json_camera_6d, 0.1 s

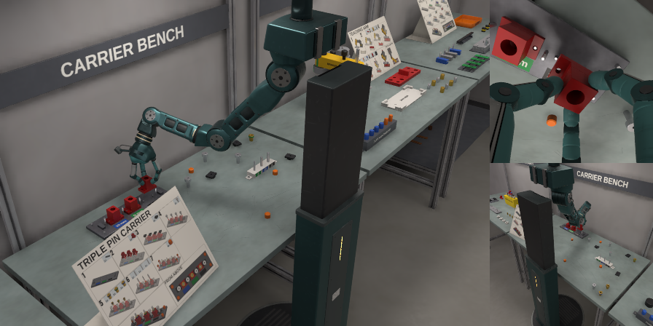R -367 62 1974, 2 85 52, 64 -41 65, 32, tips 0 -19 151, 25 15 152, -21 12 152. Base. Camera 1174, -1 -85 -52
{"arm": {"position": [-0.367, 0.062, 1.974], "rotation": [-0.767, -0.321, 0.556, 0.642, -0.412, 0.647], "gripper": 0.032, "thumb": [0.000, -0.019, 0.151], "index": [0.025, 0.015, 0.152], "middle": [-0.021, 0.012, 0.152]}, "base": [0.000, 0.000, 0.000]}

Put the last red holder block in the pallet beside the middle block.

{"arm": {"position": [-0.368, 0.070, 1.976], "rotation": [-0.766, -0.323, 0.556, 0.643, -0.408, 0.649], "gripper": 0.017, "thumb": [0.001, -0.011, 0.148], "index": [0.008, 0.006, 0.145], "middle": [-0.002, 0.007, 0.144]}, "base": [0.000, 0.000, 0.000]}
